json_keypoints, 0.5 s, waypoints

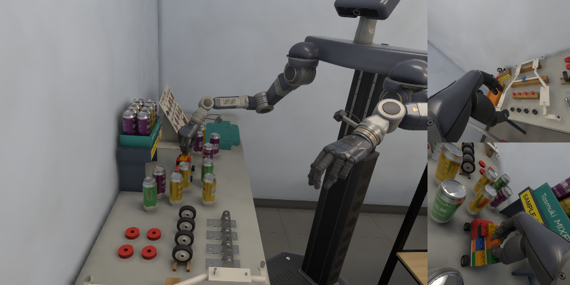R 456 -469 943, 11 -7 -99, 91 41 7, 8, tips 16 33 124, 24 57 125, 6 55 125, -10 43 56, -22 42 51. L 492 269 1193, 37 0 -93, -93 0 -37, 41, tips 15 -19 124, 24 -75 126, 7 -75 126, -10 -40 66, -21 -39 60. Base. Camera 1070 632 1568, -52 -75 -42, -84 54 6
{"right": {"points": [443.2, -460.3, 1061.9, 443.4, -475.1, 942.0, 468.9, -463.6, 943.9], "thumb": [15.5, 33.0, 123.6], "index": [23.8, 56.5, 125.4], "middle": [6.5, 55.4, 124.9], "ring": [-10.1, 43.0, 56.0], "little": [-21.8, 41.7, 51.0]}, "left": {"points": [447.7, 268.3, 1303.9, 463.9, 268.7, 1181.1, 520.9, 268.7, 1204.0], "thumb": [15.0, -18.5, 124.2], "index": [23.7, -75.1, 125.5], "middle": [6.5, -74.9, 125.7], "ring": [-9.7, -40.2, 65.7], "little": [-21.2, -38.7, 59.6]}, "base": [0.0, 0.0, 0.000]}

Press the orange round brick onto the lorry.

{"right": {"points": [454.7, -467.6, 1060.7, 450.3, -475.4, 940.7, 468.5, -467.2, 941.1], "thumb": [16.3, 41.8, 121.0], "index": [22.7, 51.8, 124.3], "middle": [6.2, 51.7, 123.3], "ring": [-10.3, 43.2, 55.9], "little": [-21.1, 41.0, 51.5]}, "left": {"points": [447.8, 267.9, 1303.9, 463.8, 268.4, 1181.0, 521.2, 268.3, 1204.1], "thumb": [15.1, -17.8, 124.3], "index": [23.8, -75.0, 125.5], "middle": [6.5, -74.8, 125.8], "ring": [-9.7, -40.3, 65.8], "little": [-20.9, -38.7, 59.5]}, "base": [-0.1, -0.1, 0.000]}
